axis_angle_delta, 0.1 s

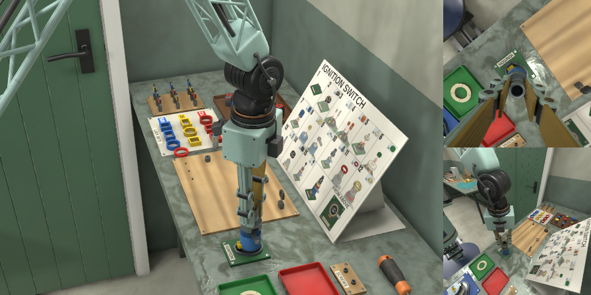R 678 269 108, 0 0 -100, 70 71 0, 29. Base. Camera 348 -676 938, 23 80 -55, 96 -28 -2

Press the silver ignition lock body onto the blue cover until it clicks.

position: -0.1 0.0 -0.2; rotation: -0.12 -0.30 -0.95 0.8; gripper: 1.8
base: 0.0 0.0 0.0
